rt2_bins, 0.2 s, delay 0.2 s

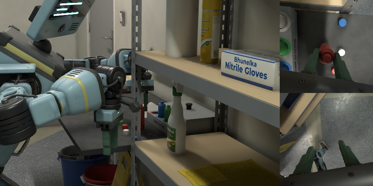R 342 -428 135, 1 -1 -100, -42 -91 0, 55. L 530 91 108, 0 -23 -97, -100 0 0, 32. Base. Camera 197 -1641 576, 18 96 -22, 98 -19 1

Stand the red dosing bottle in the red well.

0 128 128 128 128 128 128 128 131 136 135 128 128 128 188 128 128 128
